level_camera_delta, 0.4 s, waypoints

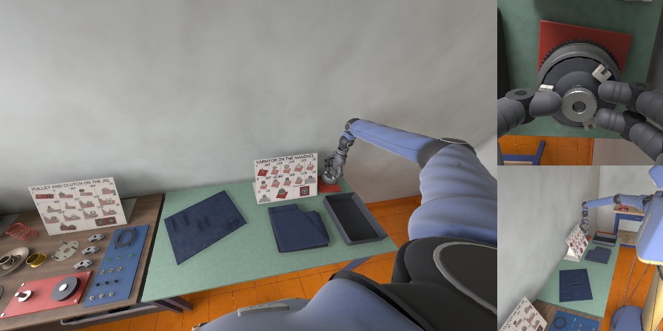R 568 829 791, 1 100 -1, -14 1 99, 33, tips 0 -29 158, 15 27 160, -15 26 160. Base. Camera 1734, 0 69 72, 100 1 0

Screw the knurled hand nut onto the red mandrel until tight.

R500500499499406501499t500502500i500499500m500500500 B500500500
